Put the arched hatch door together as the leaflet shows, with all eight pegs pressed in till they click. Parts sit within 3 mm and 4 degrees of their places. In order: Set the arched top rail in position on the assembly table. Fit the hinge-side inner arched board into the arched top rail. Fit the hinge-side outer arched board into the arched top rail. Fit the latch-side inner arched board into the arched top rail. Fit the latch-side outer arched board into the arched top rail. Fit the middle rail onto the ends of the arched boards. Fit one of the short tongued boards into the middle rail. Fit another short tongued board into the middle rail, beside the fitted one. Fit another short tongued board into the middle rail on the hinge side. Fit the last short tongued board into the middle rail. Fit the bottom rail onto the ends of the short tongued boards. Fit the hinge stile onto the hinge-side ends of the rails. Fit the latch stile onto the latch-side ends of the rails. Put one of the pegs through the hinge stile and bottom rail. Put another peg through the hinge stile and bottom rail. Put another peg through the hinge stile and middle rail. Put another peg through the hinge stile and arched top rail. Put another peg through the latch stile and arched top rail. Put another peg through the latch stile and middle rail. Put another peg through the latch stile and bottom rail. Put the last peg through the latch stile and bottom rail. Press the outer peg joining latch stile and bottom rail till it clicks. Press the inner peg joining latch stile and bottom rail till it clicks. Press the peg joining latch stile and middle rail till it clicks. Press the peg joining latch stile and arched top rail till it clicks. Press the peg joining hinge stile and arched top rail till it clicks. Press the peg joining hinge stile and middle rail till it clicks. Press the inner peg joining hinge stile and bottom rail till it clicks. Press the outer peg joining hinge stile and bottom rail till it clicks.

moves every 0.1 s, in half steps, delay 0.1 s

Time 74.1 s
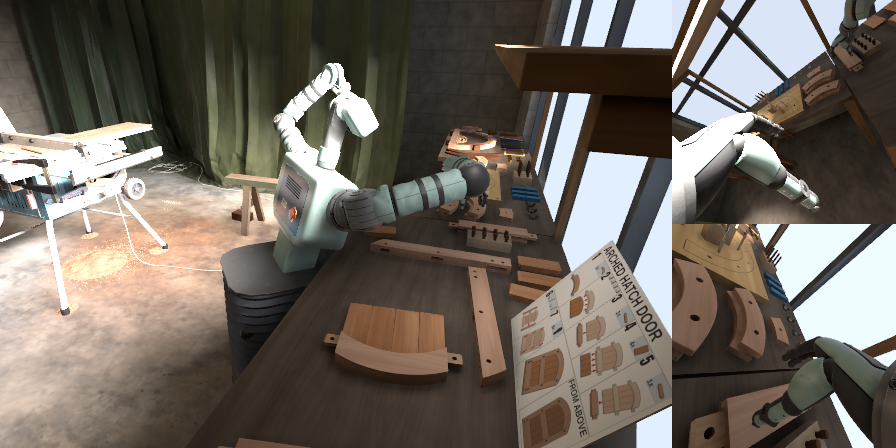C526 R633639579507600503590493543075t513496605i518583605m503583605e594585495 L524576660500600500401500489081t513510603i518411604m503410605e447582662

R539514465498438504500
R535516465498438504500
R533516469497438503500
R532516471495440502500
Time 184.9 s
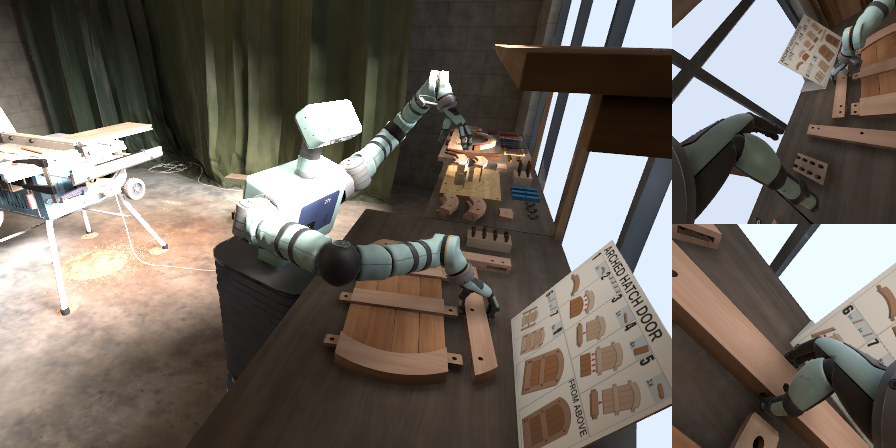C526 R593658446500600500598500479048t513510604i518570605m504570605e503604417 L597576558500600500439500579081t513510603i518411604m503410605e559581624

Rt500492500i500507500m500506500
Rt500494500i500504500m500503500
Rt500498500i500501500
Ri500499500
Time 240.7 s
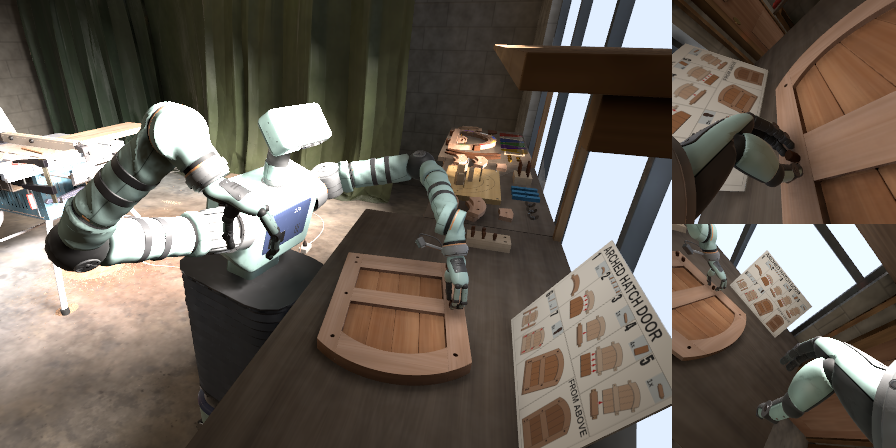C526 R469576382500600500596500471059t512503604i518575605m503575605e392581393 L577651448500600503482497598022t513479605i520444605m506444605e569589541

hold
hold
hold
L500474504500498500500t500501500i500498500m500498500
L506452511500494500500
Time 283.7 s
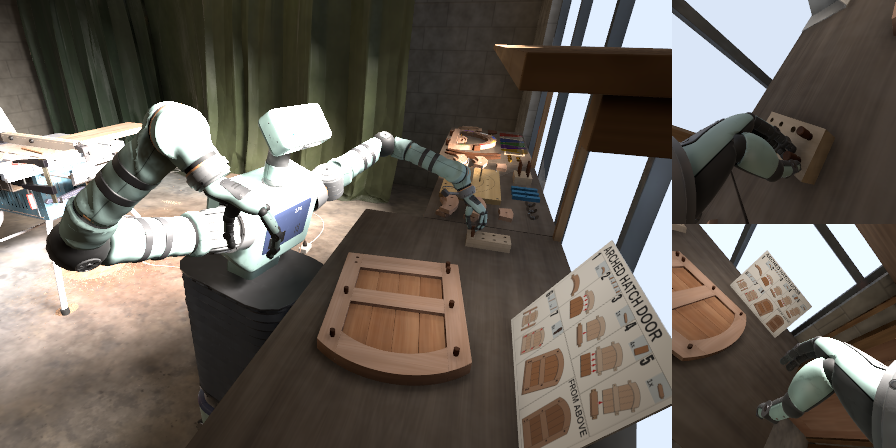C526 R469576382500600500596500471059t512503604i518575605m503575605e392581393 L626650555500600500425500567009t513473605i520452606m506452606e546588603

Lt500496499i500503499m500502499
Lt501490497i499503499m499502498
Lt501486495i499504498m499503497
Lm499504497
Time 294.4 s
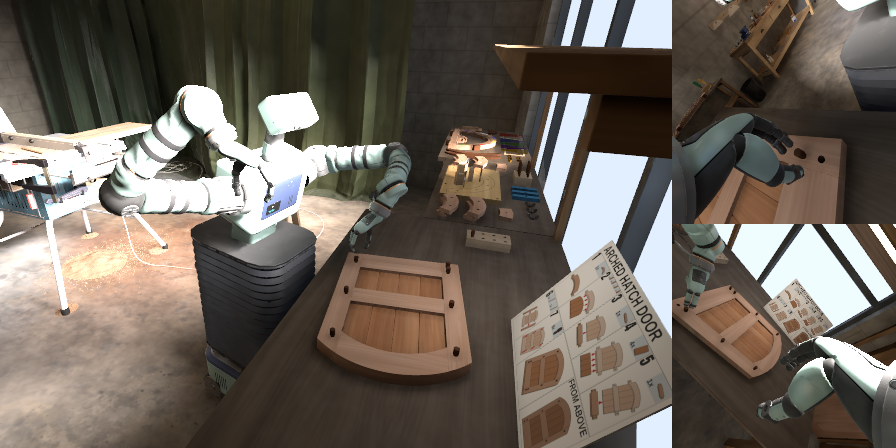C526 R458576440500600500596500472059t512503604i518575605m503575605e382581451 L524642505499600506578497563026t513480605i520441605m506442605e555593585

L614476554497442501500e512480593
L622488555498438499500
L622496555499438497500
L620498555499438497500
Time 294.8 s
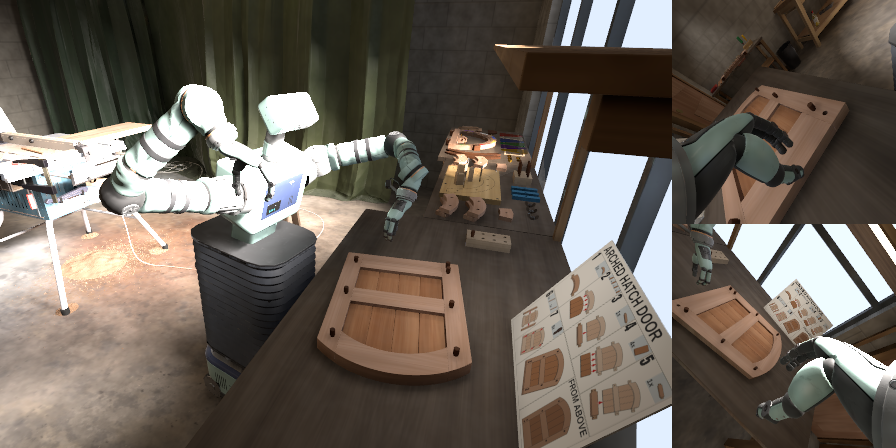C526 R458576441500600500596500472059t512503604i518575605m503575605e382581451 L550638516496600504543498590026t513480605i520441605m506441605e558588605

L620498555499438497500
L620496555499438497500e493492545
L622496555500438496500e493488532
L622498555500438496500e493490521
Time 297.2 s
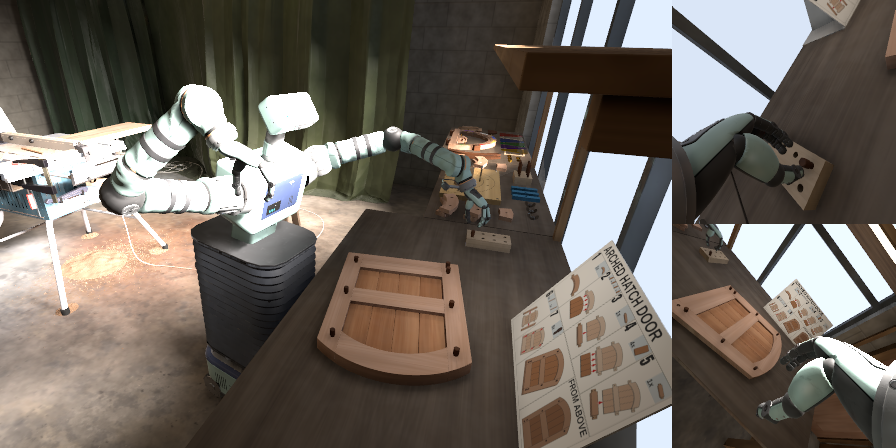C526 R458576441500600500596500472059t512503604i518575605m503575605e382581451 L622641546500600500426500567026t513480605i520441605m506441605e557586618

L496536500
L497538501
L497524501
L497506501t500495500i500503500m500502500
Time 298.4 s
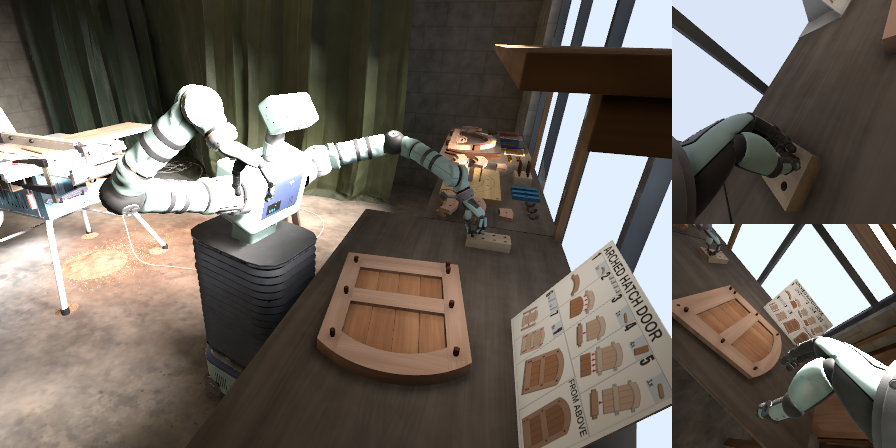C526 R458576441500600500596500472059t512503604i518575605m503575605e382581451 L622649546500600500425500566007t513470606i520452606m506449606e558589617

L499498502t500492497i499502498m500504498
Lt501487496i499503498m500506497
Lt500488496i499501498
Lt500490497
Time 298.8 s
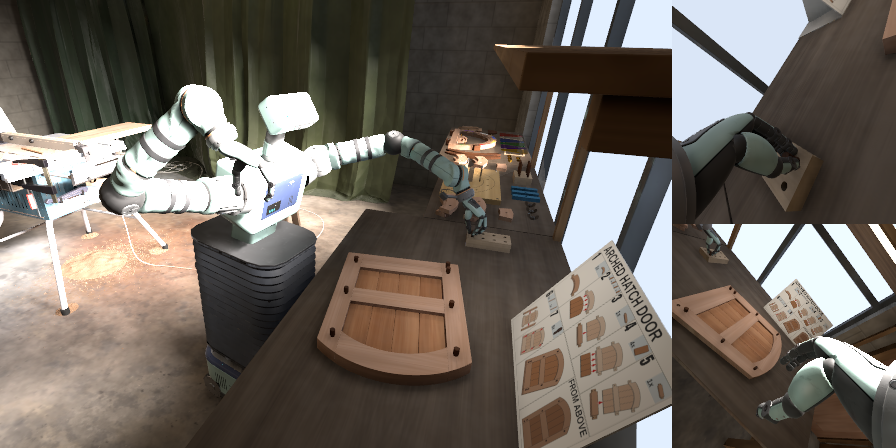C526 R458576441500600500596500472059t512503604i518575605m503575605e382581451 L622649546500600500425500566004t513469605i520455605m506449606e558589617

Li499502499
Lm499507497
hold
hold
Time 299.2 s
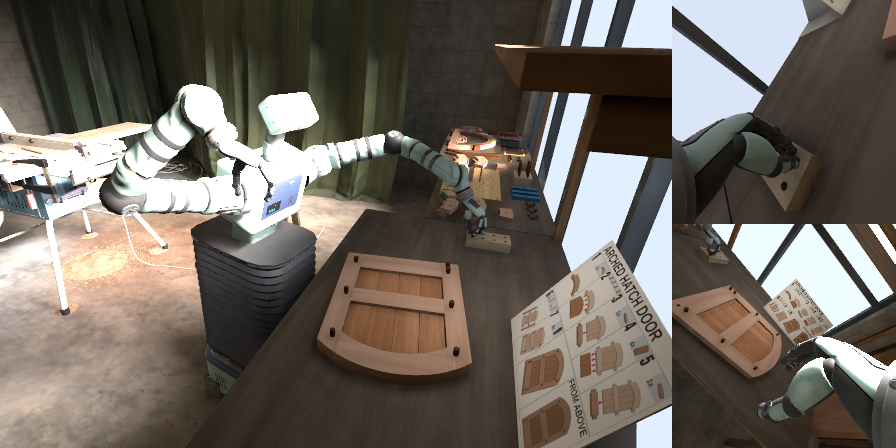C526 R458576441500600500596500472059t512503604i518575605m503575605e382581451 L622649546500600500425500566004t513468605i520454605m505449606e558589617

L497486501
L497474501
L499458502
L497446503
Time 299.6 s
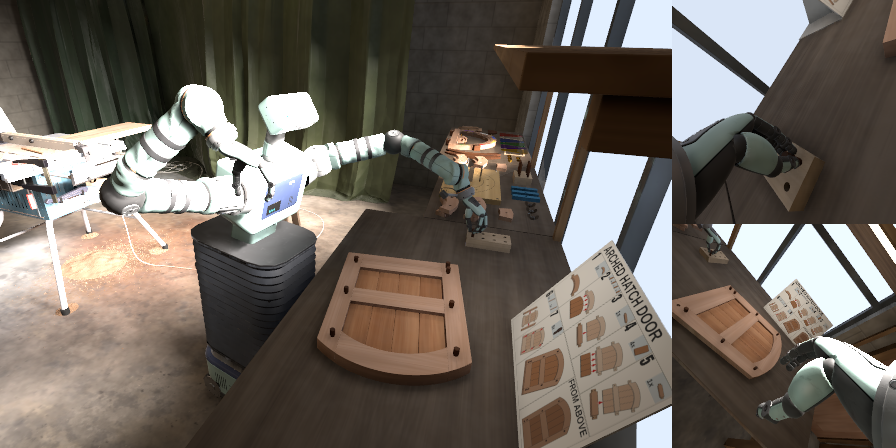C526 R458576441500600500596500472059t512503604i518575605m503575605e382581451 L622647546500600500425500566004t513468605i520454605m505449606e558588617

L484450497500498500500
L467458490e493472501
L433472478500498500500e485464509
L400484465500496500500e485462509
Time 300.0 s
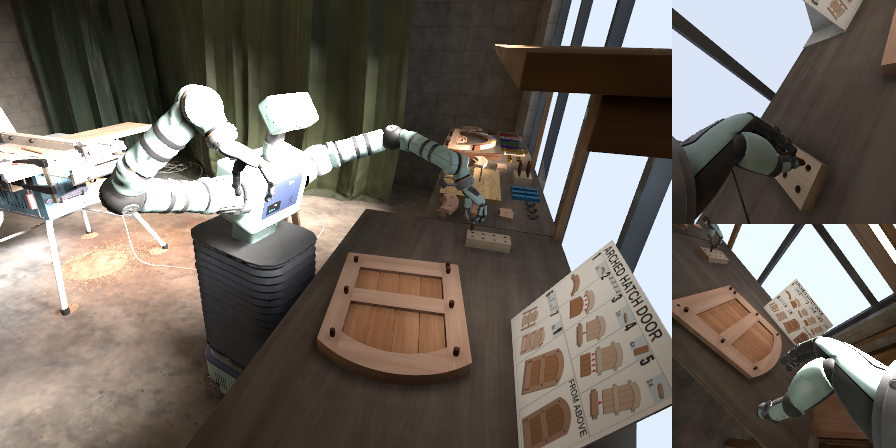C526 R458576441500600500596500472059t512503604i518575605m503575605e382581451 L619637545500600500425500566004t513468605i520454605m505449606e556583619

L380494459500496500500e486464503
L376494455499496502500t499490497i499504499m500508497e486462492
L371498455499496502500t499489496e489468480
L371498455499496502500t499488496m500509497e489468469
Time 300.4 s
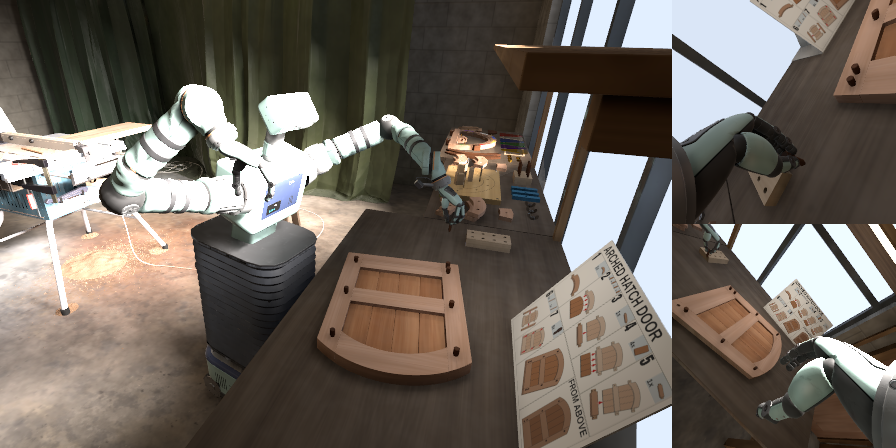C526 R458576441500600500596500472059t512503604i518575605m503575605e382581451 L595635536501600500423501563004t513468605i520454605m505449606e553574620

L371498455499496502500
L372498453499496502500m500509496
L371498455501496503500
L373496456502496501500
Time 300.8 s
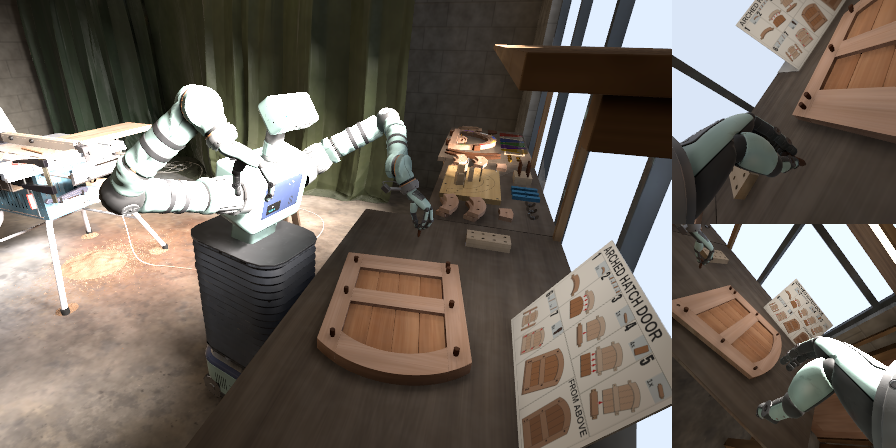C526 R458576441500600500596500472059t512503604i518575605m503575605e382581451 L567636526500600499420501561003t513468605i519455605m505449606e550567612

L373498456500496500500
L373500456499496502500e456462405
L379508458499496502500e447468401
L389518460499496502500e446480403
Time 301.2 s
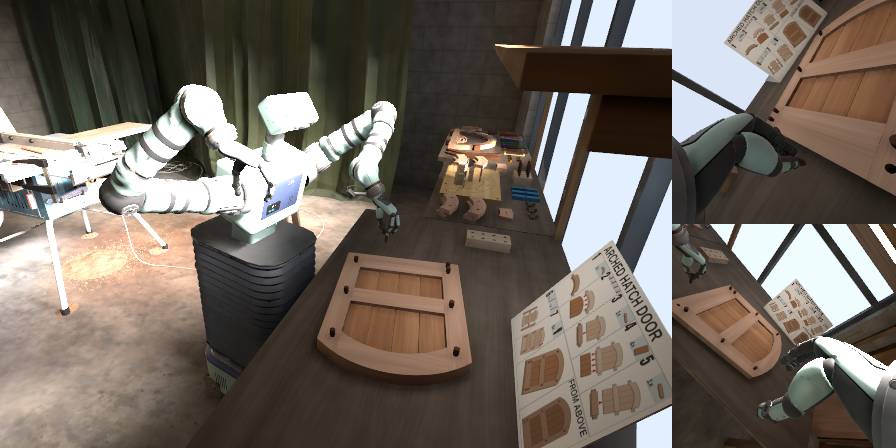C526 R458576441500600500596500472059t512503604i518575605m503575605e382581451 L539636516501600500419500558003t513468605i519455605m505449606e542558593

L419520471
L452514486499498502500
L479506498
Lt499490497i500502499m500507497
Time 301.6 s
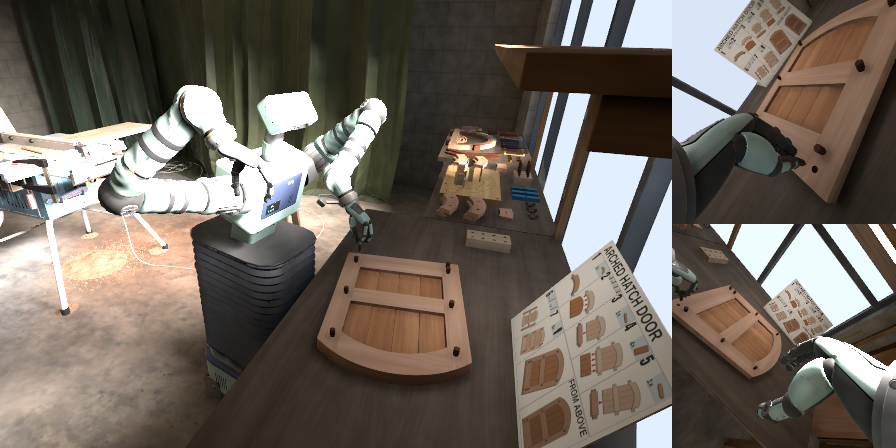C526 R458576440500600500596500472059t512503604i518575605m503575605e382581451 L520640509500600500417500556003t513468605i519455605m505449606e532555577

Lt499492497i500501499
hold
L499498502
hold
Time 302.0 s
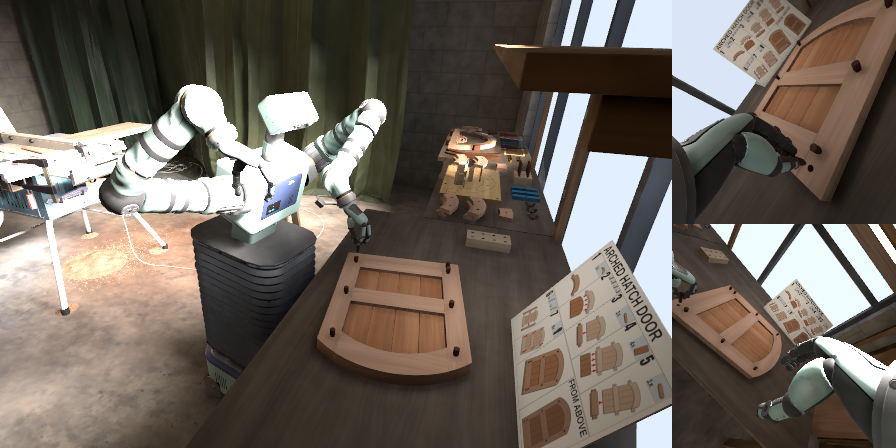C526 R458576441500600500596500472059t512503604i518575605m503575605e382581451 L520640509500600500417500556004t513468605i520455605m506449606e532555576

hold
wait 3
L500496504
hold
L501498503
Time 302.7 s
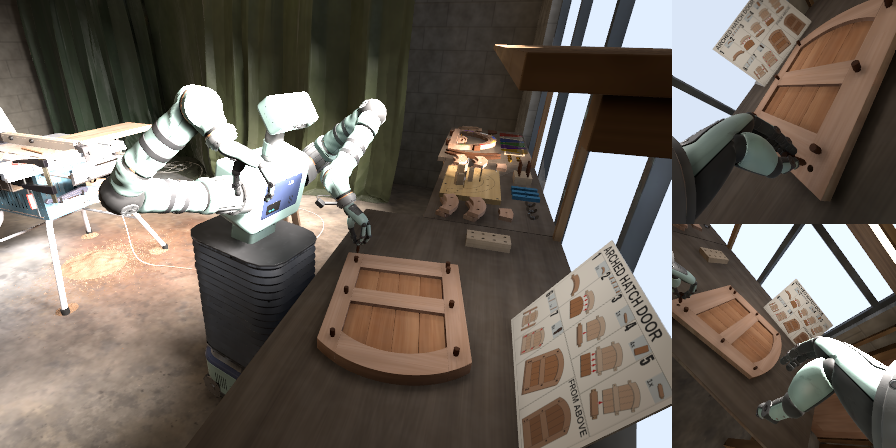C526 R458576441500600500596500472059t512503604i518575605m503575605e382581451 L520640509500600500417500556004t513468605i520455605m506449606e532555577

Li500501500m499508496
hold
hold
L498502504502500496500
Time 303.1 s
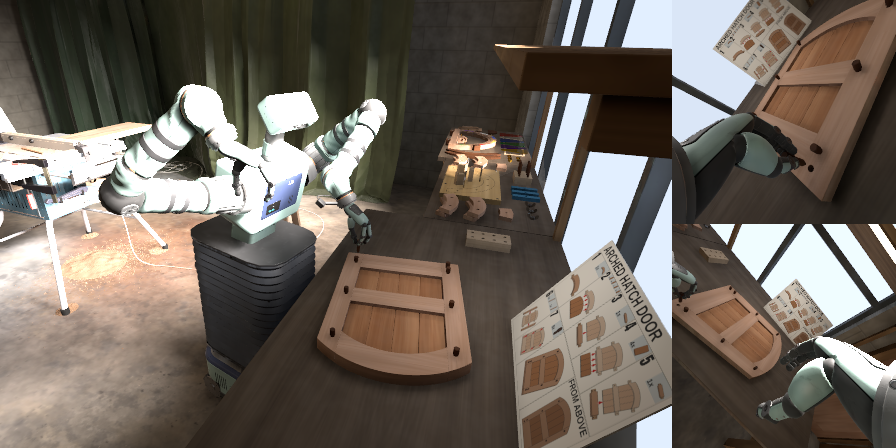C526 R458576441500600500596500472059t512503604i518575605m503575605e382581451 L520640509500600500417500556004t513468605i520455605m505449606e532555577

L496508505503500493500
L497514503505500489500
L497514503505500489500
L497514503503500493500
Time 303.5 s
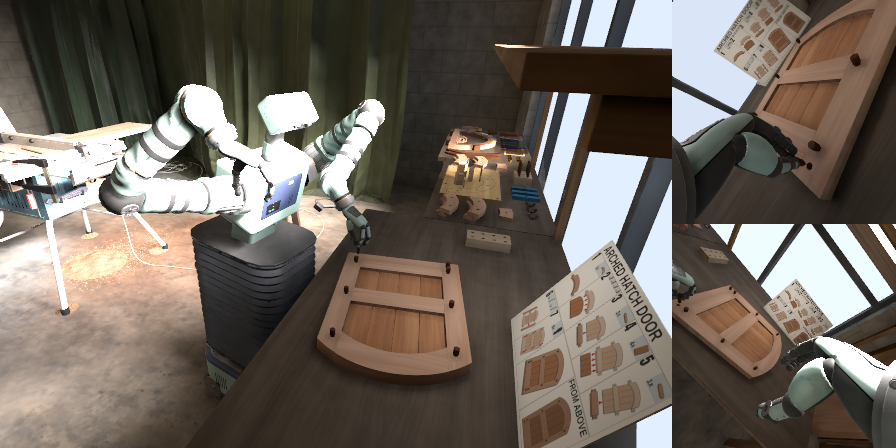C526 R458576441500600500596500472059t512503604i518575605m503575605e382581451 L520643509505600502417503556004t513468605i520455605m505449606e530555573

L498514504
L500520504
L498524504
L499522502
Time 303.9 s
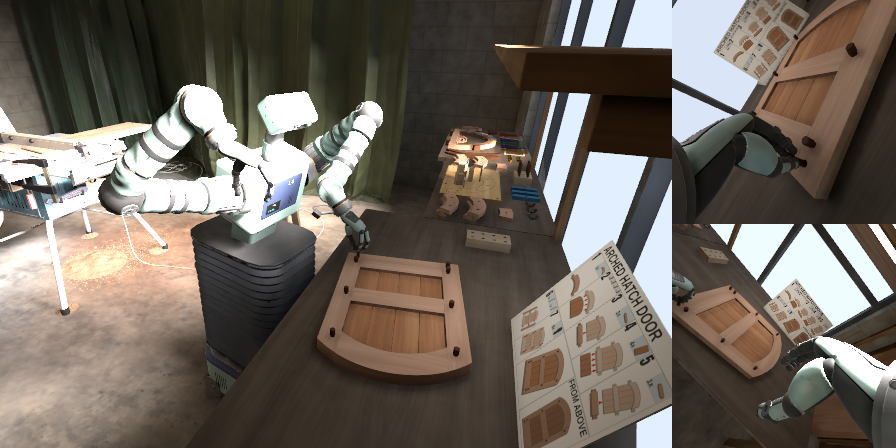C526 R458576441500600500596500472059t512503604i518575605m503575605e382581451 L520647510508600504417504556004t513468605i520455605m505449606e529557570

L499514502
L499506502500500500500
Lt500493498m500506498
Lt500498499m500502499
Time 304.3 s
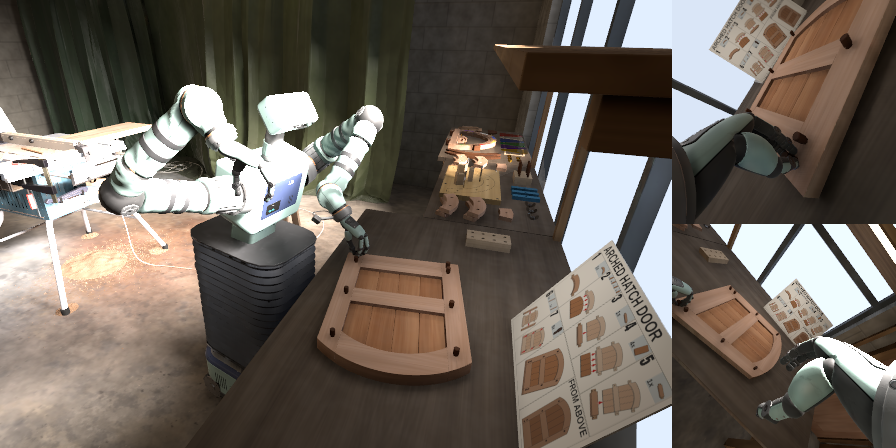C526 R458576441500600500596500472059t512503604i518575605m503575605e382581451 L520651509508600504417504556004t513469605i520455605m505449606e529559567

Lt500501500i500499500m500499500
Lt500501500i500498500m500499500
Lt500502500i500497500m500498500
Lt500502500i500497500m500498500
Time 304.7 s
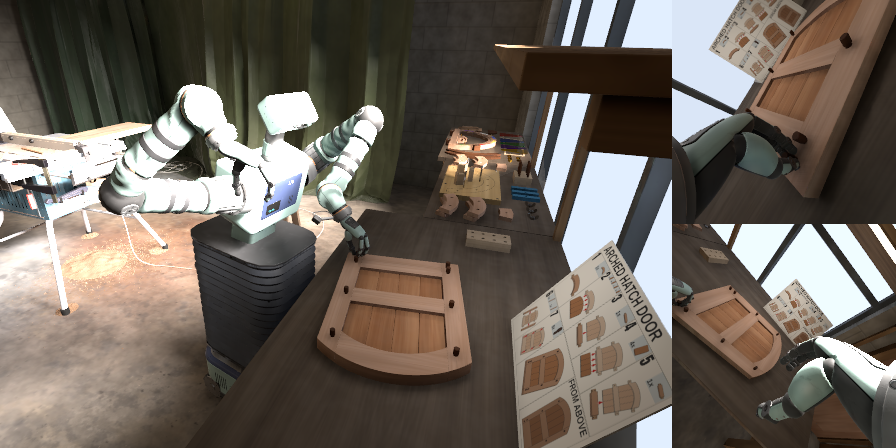C526 R458576441500600500596500472059t512503604i518575605m503575605e382581451 L520651510508600504417504556007t513470605i520454605m505448606e529559567

Lt500506499i500493500m500495499
Lt500507499i500492500m500495499
Lt500506500m500497500
Li500496500m500500501
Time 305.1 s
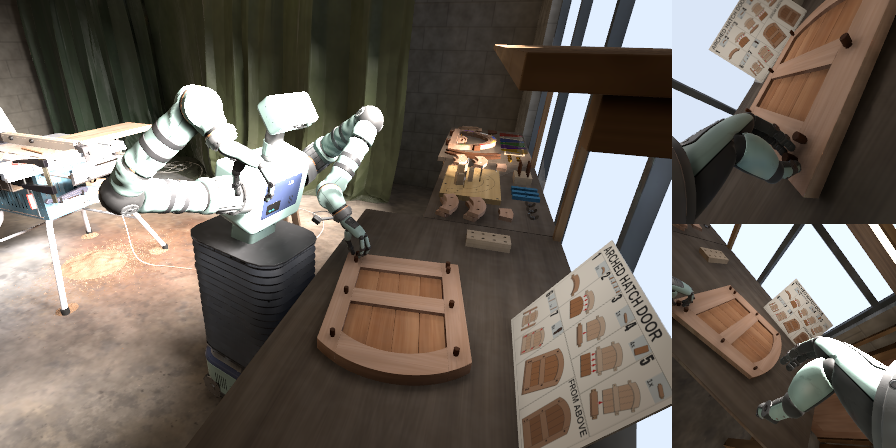C526 R458576441500600500596500472059t512503604i518575605m503575605e382581451 L520651509508600504417504556017t513475604i520447605m506443605e529559567

Lm500501500
hold
hold
L499476502500502500500t500505500i500495501m500495500
L499454497500506500500t500510500i500489500m500489500
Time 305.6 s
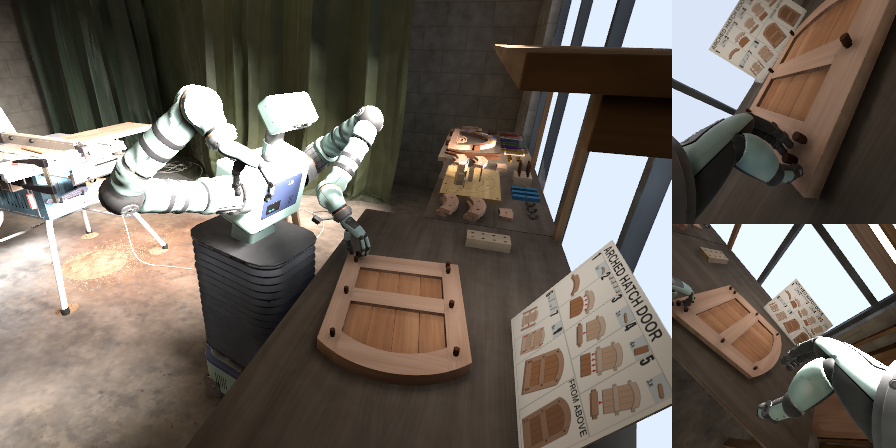C526 R458576441500600500596500472059t512503604i518575605m503575605e382581451 L520651509508600504417504556022t513479605i520443605m505443605e529559567

L498446484498520499500t500513500i500487500m500487500
L498448469498536499500
L498452454496550500500
L498456445496560500500
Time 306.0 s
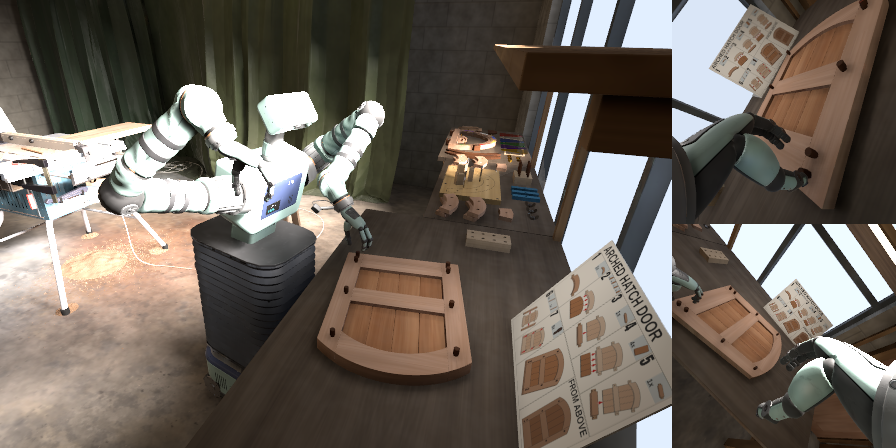C526 R458576441500600500596500472059t512503604i518575605m503575605e382581451 L519641505509600503427505568047t513490605i520431605m506431605e531556573

L499458443495562502500
L499460447495564502500
L500470465495568502500
L501484487494574504500
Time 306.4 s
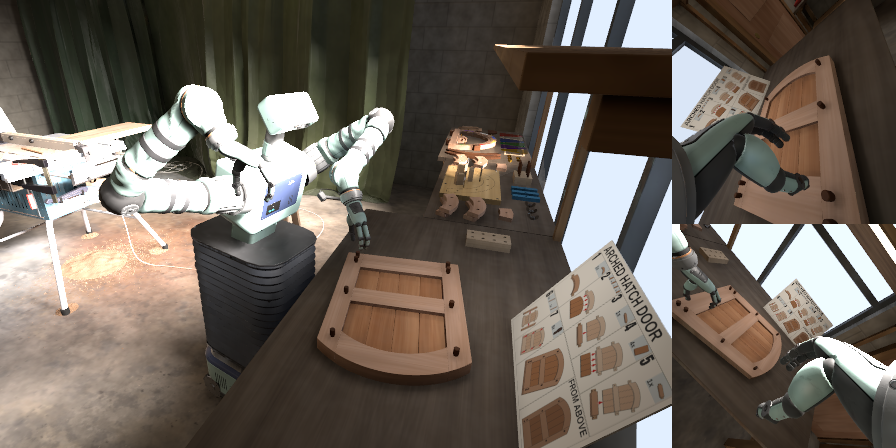C526 R458576441500600500596500472059t512503604i518575605m503575605e382581451 L519632493507600496465506593050t513492605i520430605m506429605e540563579

L505508519494572504500
L508526547494568504500
L507534560496566505500
L505538563498564506500
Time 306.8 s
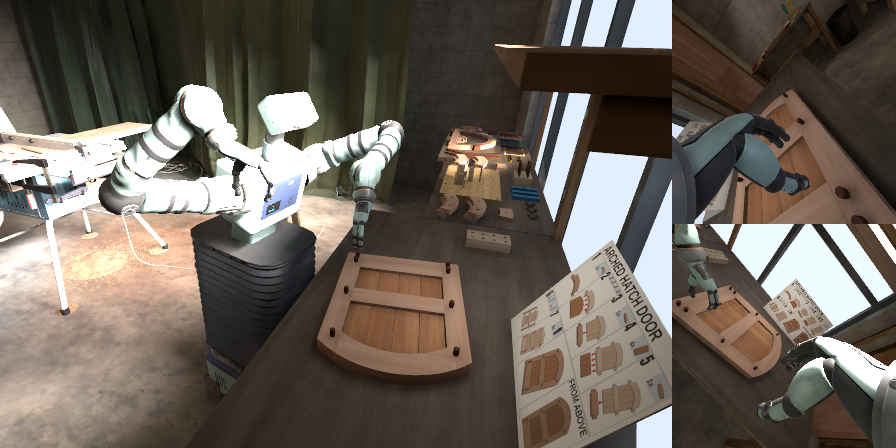C526 R458576441500600500596500472059t512503604i518575605m503575605e382581451 L520633495502599490517510598050t513492605i520430605m506429605e552576589

L506536561499560506500
L506534557499556506500
L501524542500540504500
L500512526501524503500
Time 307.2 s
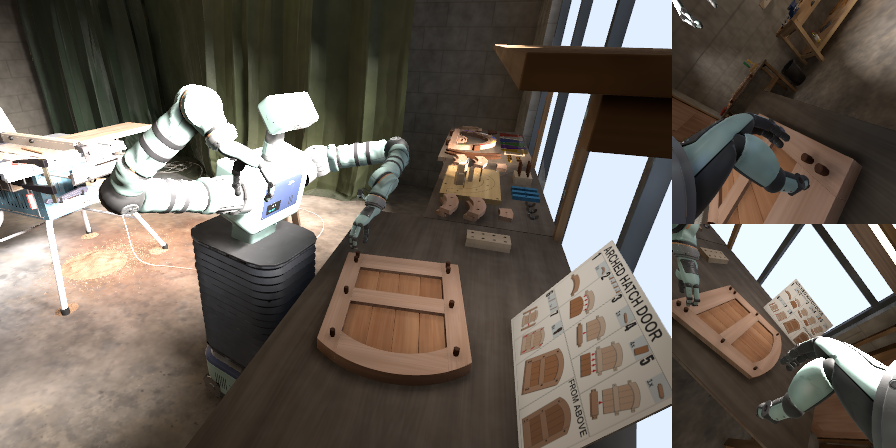C526 R458576441500600500596500472059t512503604i518575605m503575605e382581451 L521641507494599489558513580050t513492605i520430605m506429605e559593600

L499504513
hold
hold
hold
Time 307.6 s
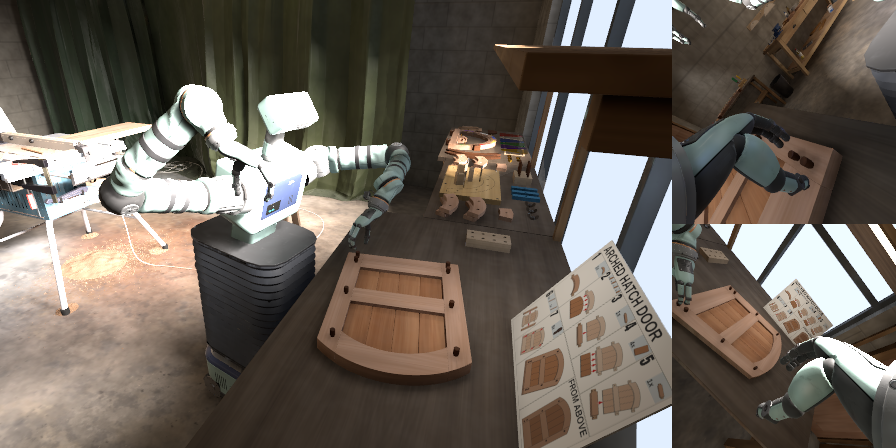C526 R458576441500600500596500472059t512503604i518575605m503575605e382581451 L522643510492599490566513574050t513492605i520430605m506429605e559597601

hold
Lt504498500i500497500
Lt526484499i501486499m500490501
Lt543464488i502469491m499470499
Lt541447473i502461483m499458492
Lt516440462i501469482m498460485
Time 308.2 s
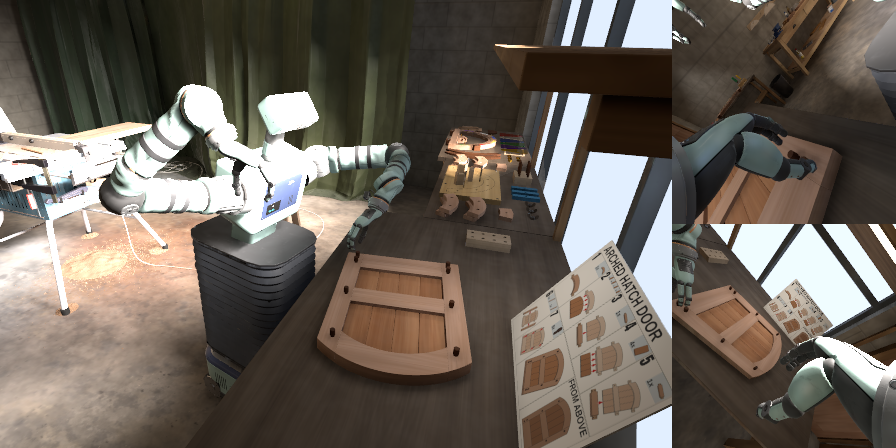C526 R458576441500600500596500472059t512503604i518575605m503575605e382581451 L522643510491599490566513574050t538478604i521414603m505417607e559597601

Lt492452467i500484488m499476486
Lt486473482i500494494
Lt492491494i499501501m500497498
Lt497505505i495516513m499518511
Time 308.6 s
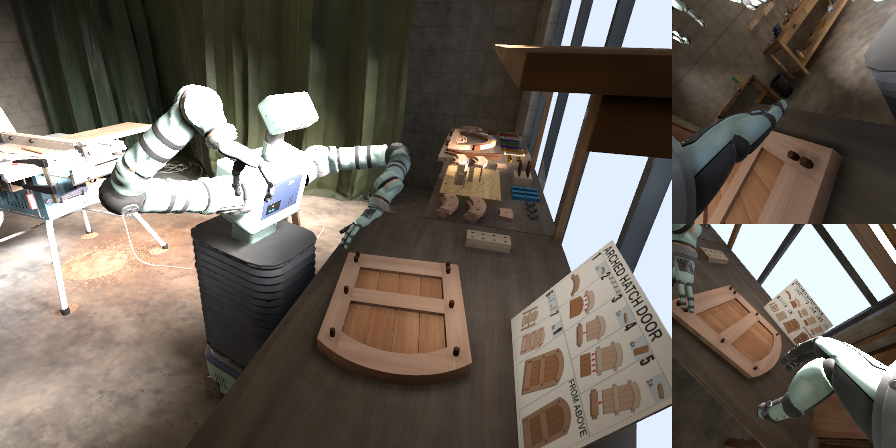C526 R458576441500600500596500472059t512503604i518575605m503575605e382581451 L522643510491599490566513574023t553417564i522384586m504378592e559597601

Lt494518511i492544522m499558512
Lt484529510i493566516m501580483
Lt474536501i497554506m502563460
Lt475531494m503528462
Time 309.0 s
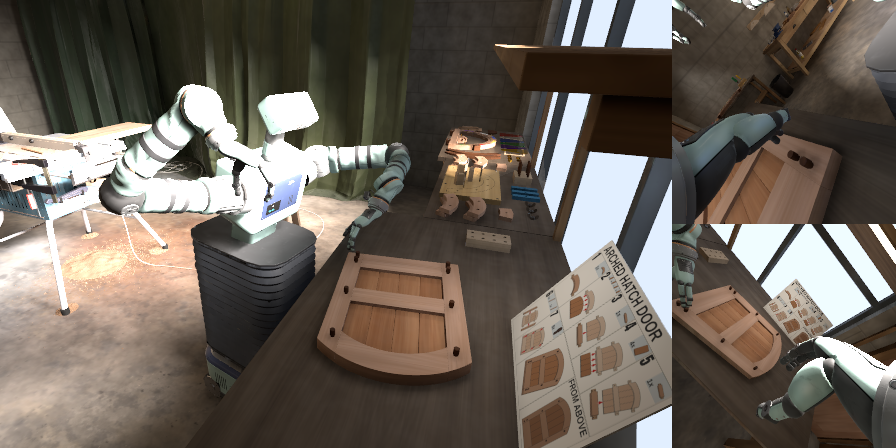C526 R458576441500600500596500472059t512503604i518575605m503575605e382581451 L522643510491599490566513574000t543431574i514424607m503436602e559597601

Lt484519495i501511498
Lt492510497i500504499m500501493
Lt496505498
L497504501i500503499
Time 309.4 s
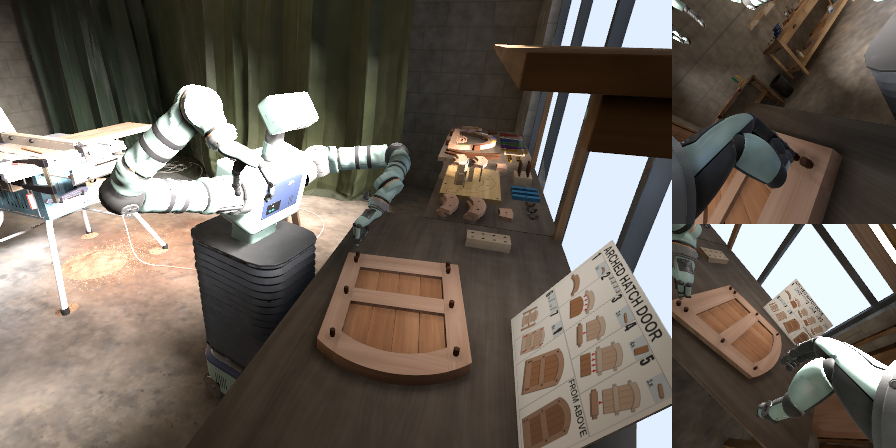C526 R458576441500600500596500472059t512503604i518575605m503575605e382581451 L522643510491599490566513574000t520460569i514455606m505463564e559597601

L496514500i500502500
L496518500
L497516501500500500500i500503499
L499516502
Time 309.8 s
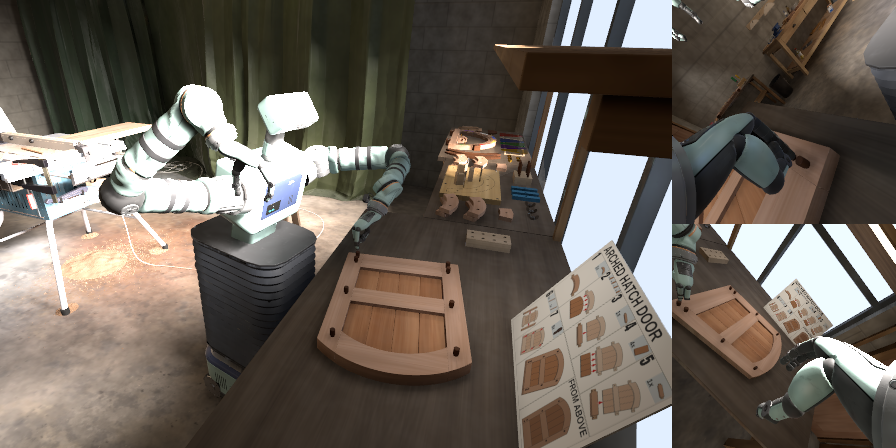C526 R458576441500600500596500472059t512503604i518575605m503575605e382581451 L521646510491599490566513574000t518463568i514457605m505464562e560599600

L499516502
L500518504i500499500
L501524503
L503528503i500498501
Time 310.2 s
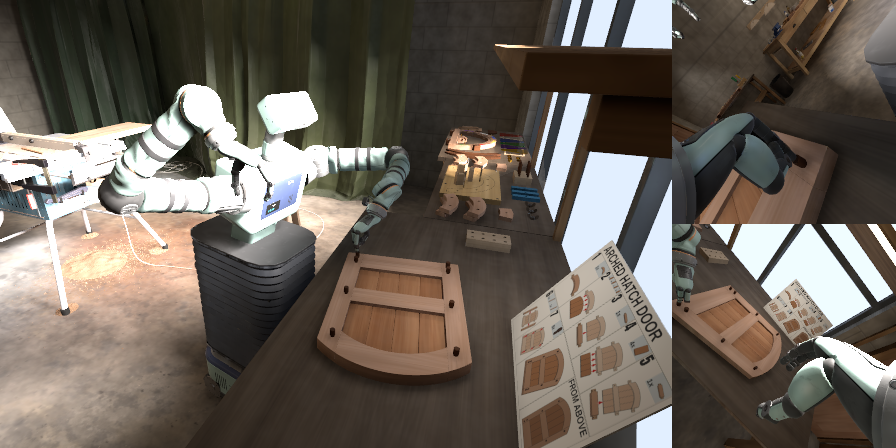C526 R458576441500600500596500472059t512503604i518575605m503575605e382581451 L521648510491599490566514574000t517463567i515460604m505464562e560600600

Li499496502
L504530506i499497501
Li500498501
hold
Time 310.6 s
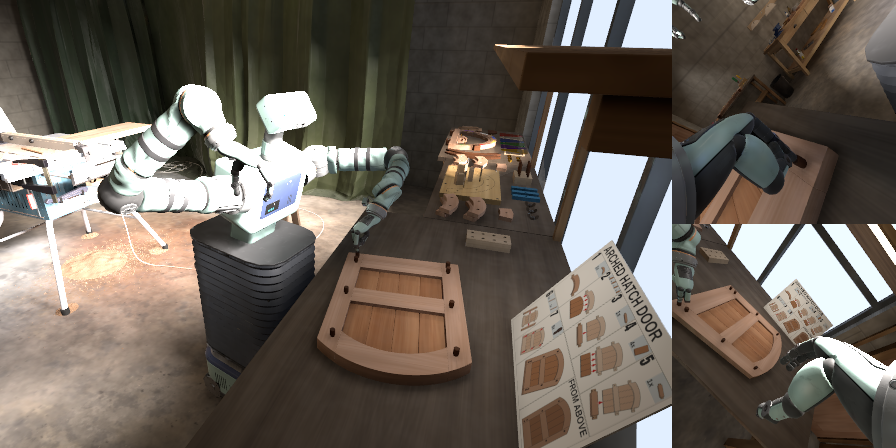C526 R458576441500600500596500472059t512503604i518575605m503575605e382581451 L520648509491599489566514574000t517463567i515461604m505464562e560601600

hold
L502516505
L503504503
L501484498i499497501
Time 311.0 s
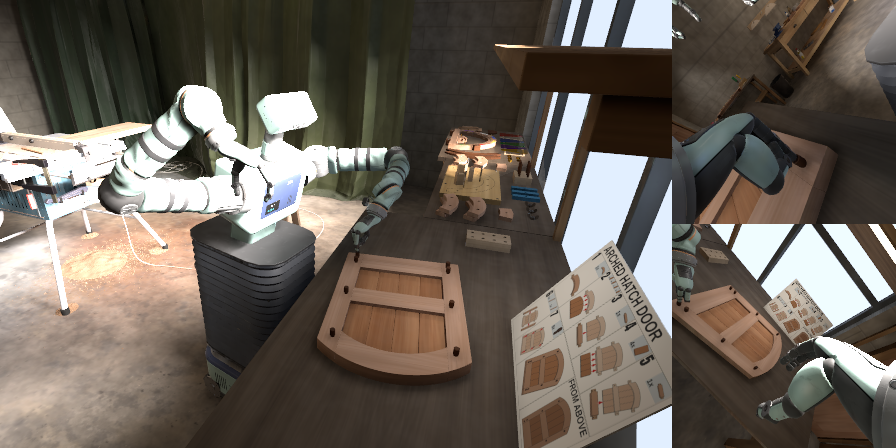C526 R458576441500600500596500472059t512503604i518575605m503575605e382581451 L521648510491599490566514574000t517463567i515461604m505464562e560601600

L496468489e496476485
L490470474i500499500
L488486462i500501500
L491506474
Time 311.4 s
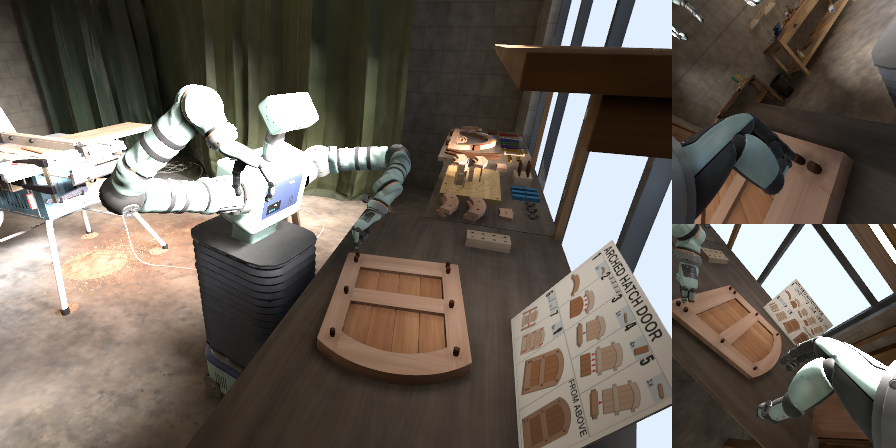C526 R458576441500600500596500472059t512503604i518575605m503575605e382581451 L520643504491599491566513574000t517463567i514459605m505464562e558598594

L499520493i500501500
L501518503
L500510504
L498510504
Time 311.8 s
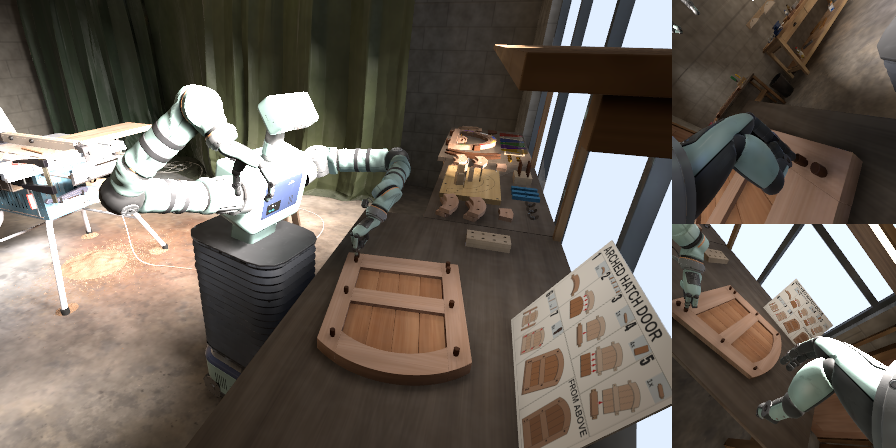C526 R458576441500600500596500472059t512503604i518575605m503575605e382581451 L520647503491599491566513574000t517463567i514460605m505464562e558600593

L497514503
L499520502
L501526503
L500526504i500497501
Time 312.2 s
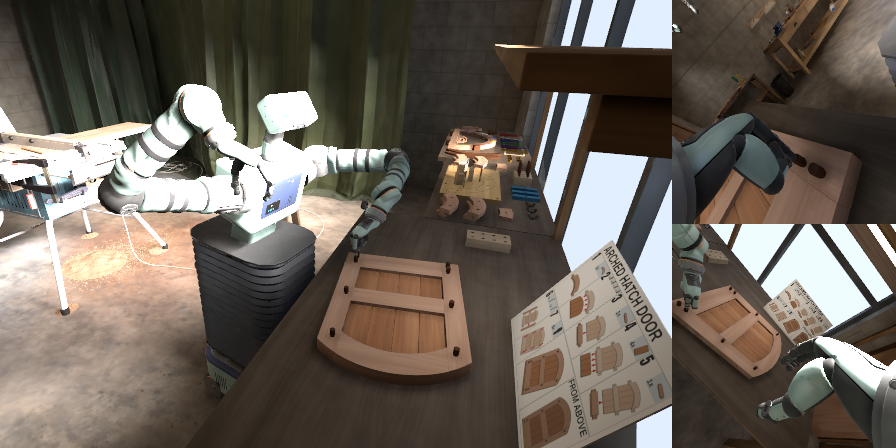C526 R458576441500600500596500472059t512503604i518575605m503575605e382581451 L519648502491599490566514574000t517463567i515462604m505464562e558601593

L502528505
Li500497501
Li499497501
Li499494502
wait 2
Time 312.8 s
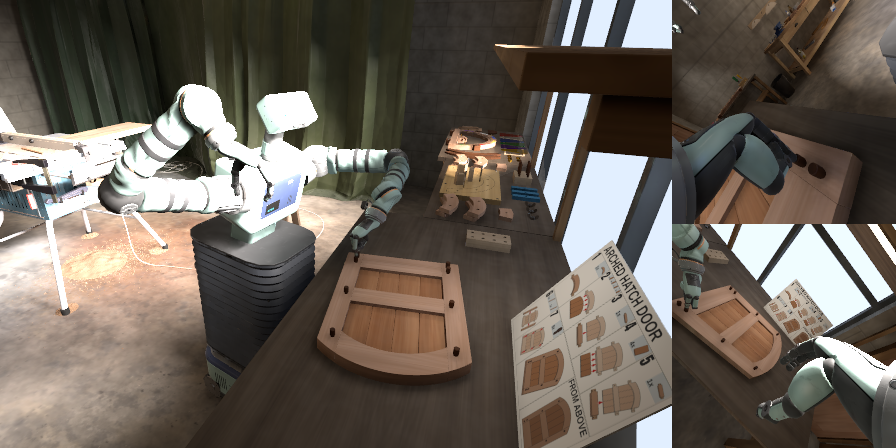C526 R458576441500600500596500472059t512503604i518575605m503575605e382581451 L519648502491599489566514574000t517463567i515462604m505464562e558601593

L500516504i499495501
L500502504
L496482509503504499500i499495502
L489460521501508498500i499495502
L473450552498520499500i500498501e502474529
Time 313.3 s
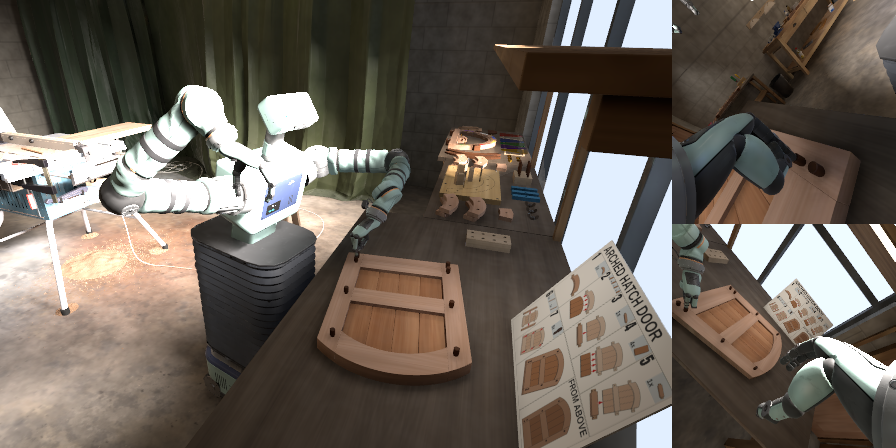C526 R459576440500600500596500472059t512503604i518575605m503575605e382581451 L519647503491599491567513573000t517463567i514460605m505464562e559600593

L461458579500530500500i500502499
L464482574500528500500
L476504551500522500500
L489516526502512501500
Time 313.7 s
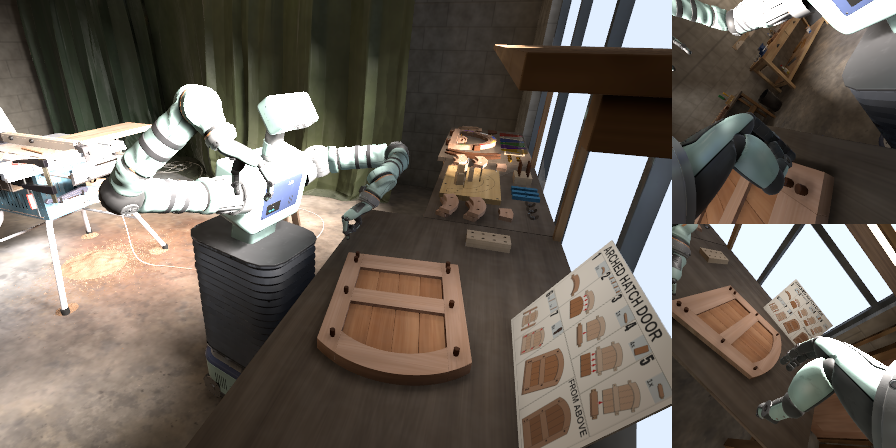C526 R458576441500600500596500472059t512503604i518575605m503575605e382581451 L513639516490599492578513561000t517463567i514459604m505464562e559596601

L496516509
L498508504
L498502504
hold
